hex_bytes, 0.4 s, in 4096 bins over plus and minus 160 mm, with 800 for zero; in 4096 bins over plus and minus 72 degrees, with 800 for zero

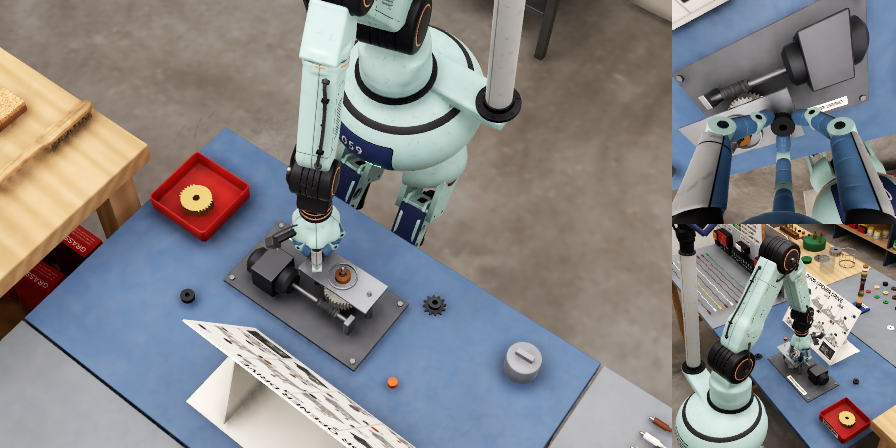R -41 1603 974, -1 100 -1, -2 1 100, 23, tips 0 -21 146, 17 9 146, -17 9 146. Base. Camera 1711, 0 84 55, 100 0 0

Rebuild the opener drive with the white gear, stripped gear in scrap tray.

8037FA80780A7FA4DBBB380078780D88684B81178784B811800800800
